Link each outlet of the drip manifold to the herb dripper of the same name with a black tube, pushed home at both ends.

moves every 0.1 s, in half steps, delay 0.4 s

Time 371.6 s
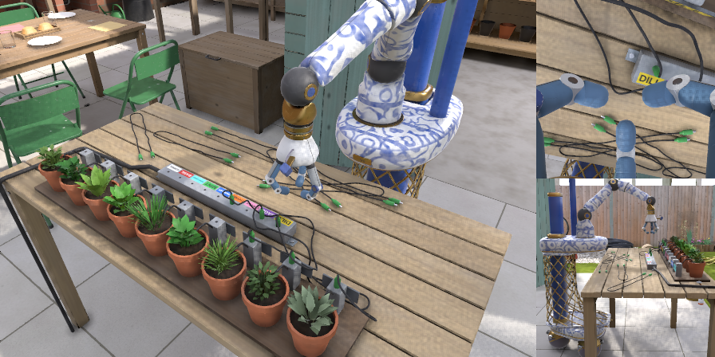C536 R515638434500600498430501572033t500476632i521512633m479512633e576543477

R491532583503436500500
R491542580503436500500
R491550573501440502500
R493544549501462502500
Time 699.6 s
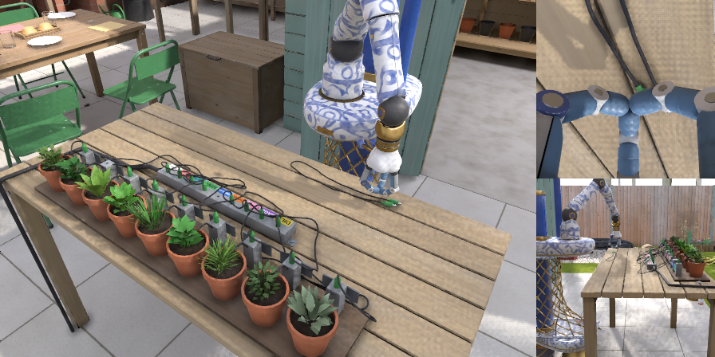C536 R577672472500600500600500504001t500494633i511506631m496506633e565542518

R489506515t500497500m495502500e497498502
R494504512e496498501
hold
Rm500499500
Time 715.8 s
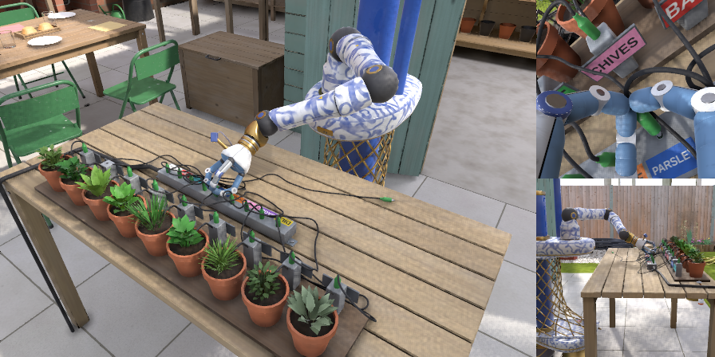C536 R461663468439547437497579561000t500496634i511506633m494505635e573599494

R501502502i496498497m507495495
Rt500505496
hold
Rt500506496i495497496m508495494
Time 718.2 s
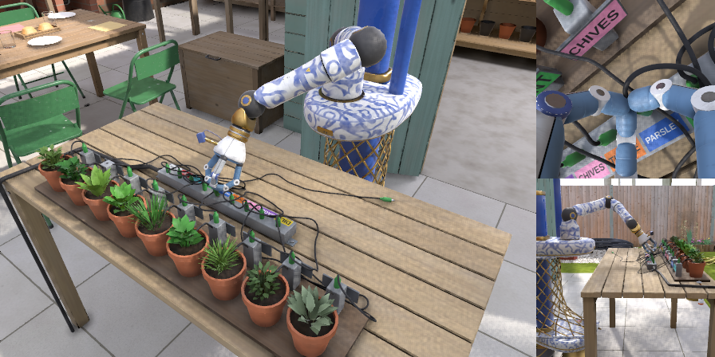C536 R462664470457578455516555582000t500495634i512504633m494504635e562576498

R503510505524500475500
R502510503516500484500
Ri496501499
hold
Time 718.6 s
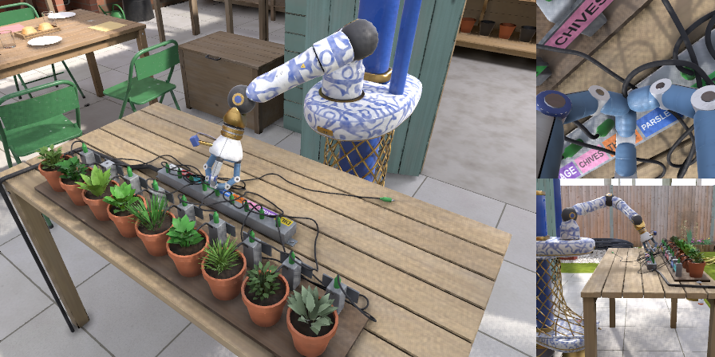C536 R464664471473592472525535590001t500495634i512504632m493504635e554574499

hold
hold
R500510497509500491500
R500512497516500484500
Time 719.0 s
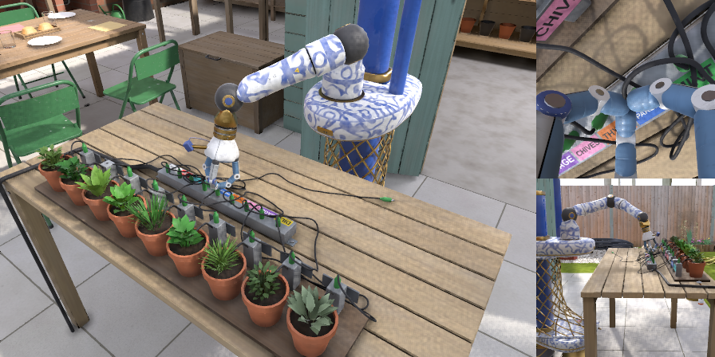C536 R464664472481596481528524593001t500495634i512503631m493504635e552575499

R499512498516500484500
R500512500512500486500
hold
R503510500502500496500
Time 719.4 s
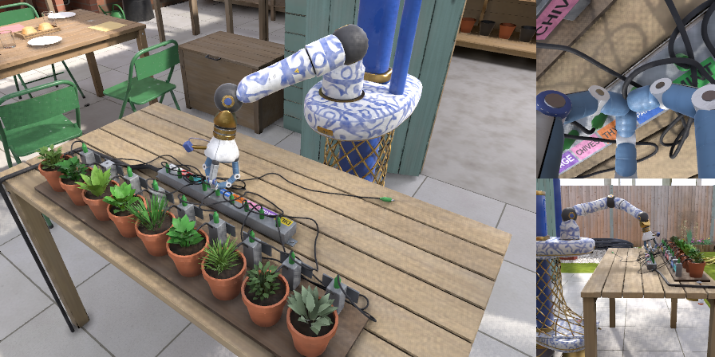C536 R464664472485598485529519594001t500495634i512503631m493505635e549578499

hold
hold
R500512497t500506496i494500499m507494494
R501514494t500511492i488496494m514491488
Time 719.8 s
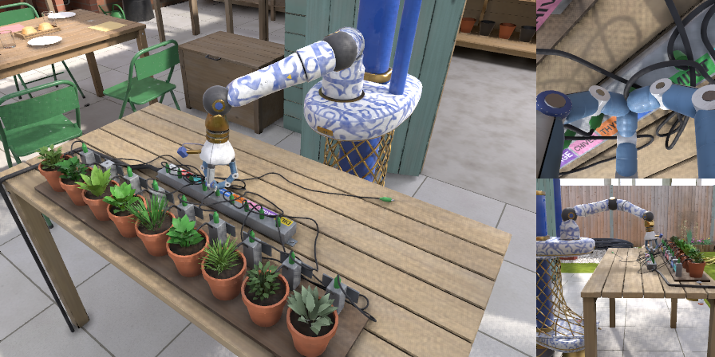C536 R464665472492599492530510595000t500496634i512504631m494505635e545580500

R501518494t500515489i483493489m519488482
R502522496t500515488i483493488m519487481
R502526496t500515488i482493488m519487481
R502530496t500515488m519486481
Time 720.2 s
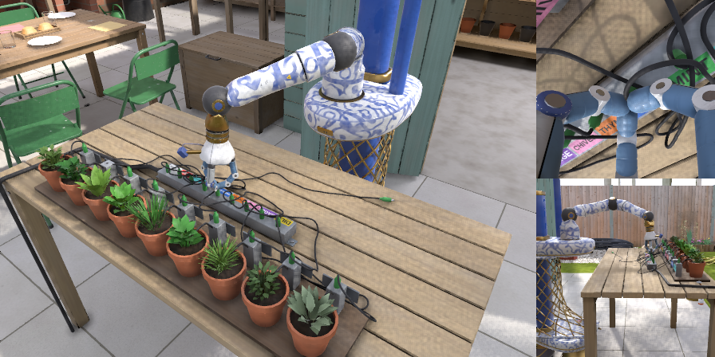C536 R464665472492599492530510595000t500496633i512504630m494505634e545580500

R502532499t500516488i482492488m520486481
R502536499t500516487i481492487m520486479
Rt500517487m521485479
R503534498i480492487m521485479
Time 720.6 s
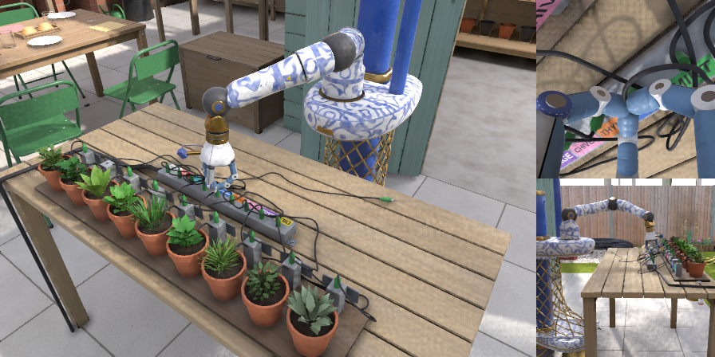C536 R464666472492599492530510595000t500496633i511503629m495505633e544581499

Rt500517486m521485478
hold
hold
R509534496
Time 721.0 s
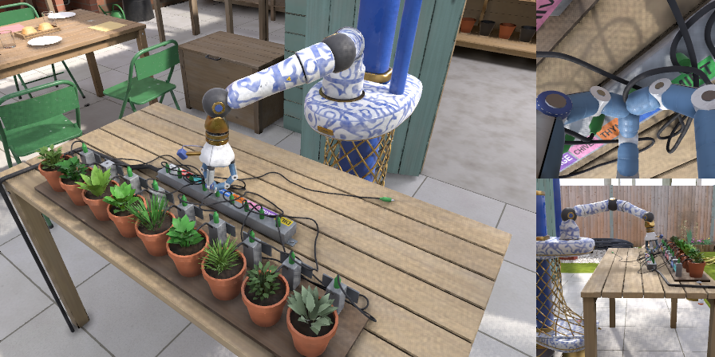C536 R464666472491599492530510595000t500496632i511503628m496506633e544581499

R514534495
R510534500
R502528503t500517487
R497528502
R493528500
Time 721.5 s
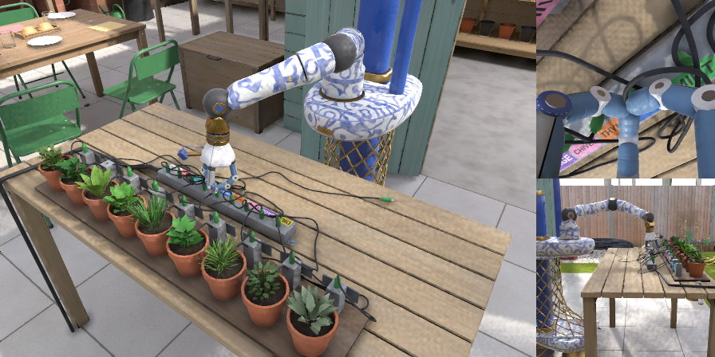C536 R465667472491599493530510595000t500497632i511503628m496506632e545581499

R490528497
R491528491
R496528488
R502528489e502518496
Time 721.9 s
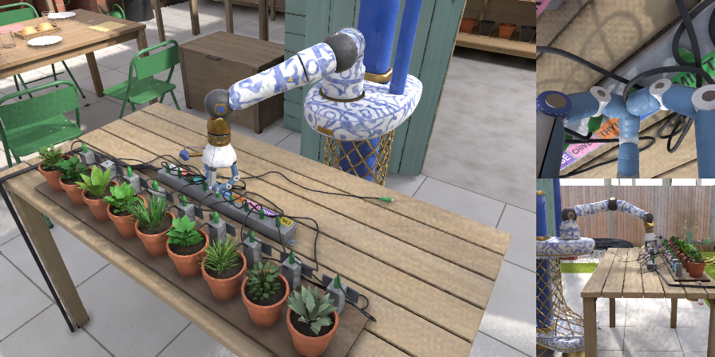C536 R465667472492599492530510595000t500497632i511503628m496506632e545581499

R505528494e506516495
R508528497
R502528499
R497528500
